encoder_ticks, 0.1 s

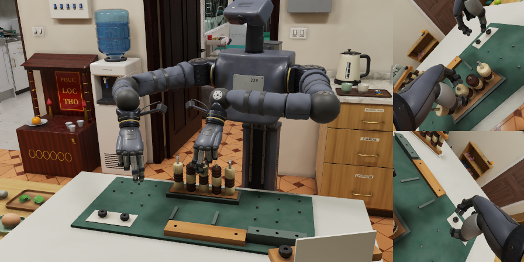R joints 84 38 -78 79 80 -60 6, 666 -156 132, 0 0 -100, 82 57 0, 42, tips 15 18 125, 24 75 125, 7 75 126, -10 40 66, -22 39 59. L joints 89 19 -90 108 52 -89 89, 518 -11 115, 0 0 -100, -100 1 0, 31, tips 15 -22 124, 24 -68 125, 6 -67 126, -10 -43 56, -22 -42 51. Torso joints 677. Base. Camera 1493 432 630, -85 -40 -35, -43 90 -2
3000,2479,1161,2949,2954,1363,2118,42,15,18,125,24,75,125,7,75,126,-10,40,66,-22,39,59,3060,2266,1023,3279,2639,1037,3058,31,15,-22,124,24,-68,125,6,-67,126,-10,-43,56,-22,-42,51,677,0,0,2048

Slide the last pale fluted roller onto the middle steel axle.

3000,2479,1161,2949,2954,1363,2118,42,15,19,125,24,75,125,7,75,126,-10,40,66,-21,40,59,3068,2266,1032,3279,2649,1029,3054,41,15,-15,124,24,-76,125,6,-77,126,-10,-42,59,-21,-40,53,677,0,0,2048
